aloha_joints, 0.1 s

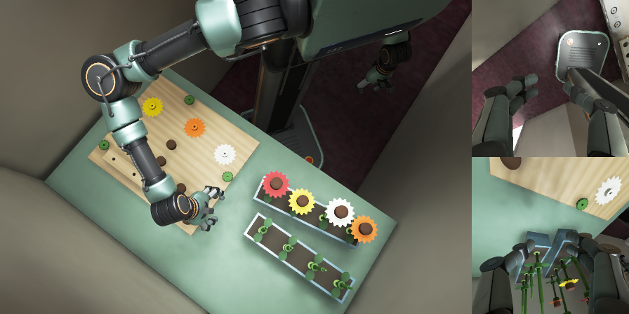R joints -30 66 99 89 -62 -154, 318 -414 155, 2 41 -91, -87 45 18, 48, tips 0 -33 145, 12 32 146, -12 32 146. L joints -59 3 114 0 -55 93, 55 255 11, 0 3 -100, 1 -100 -3, 39, tips 0 29 145, 12 -28 147, -12 -28 147. Torso joints 932. Base. Camera 440 -399 1168, -24 9 -97, 32 95 1
[-1.023, 0.045, 1.985, -0.006, -0.958, 1.623, 0.31, 0.000, 0.029, 0.145, 0.012, -0.028, 0.147, -0.012, -0.028, 0.147, -0.515, 1.157, 1.733, 1.557, -1.078, -2.680, 0.38, 0.000, -0.033, 0.145, 0.012, 0.032, 0.146, -0.012, 0.032, 0.146, 0.932, 0.000, 0.000, 0.000]

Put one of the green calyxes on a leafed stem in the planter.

[-1.026, 0.040, 1.986, -0.010, -0.957, 1.622, 0.31, 0.000, 0.029, 0.146, 0.012, -0.028, 0.147, -0.012, -0.028, 0.147, -0.519, 1.161, 1.731, 1.563, -1.074, -2.685, 0.38, 0.000, -0.033, 0.145, 0.012, 0.032, 0.146, -0.012, 0.032, 0.146, 0.932, 0.004, 0.006, -0.034]
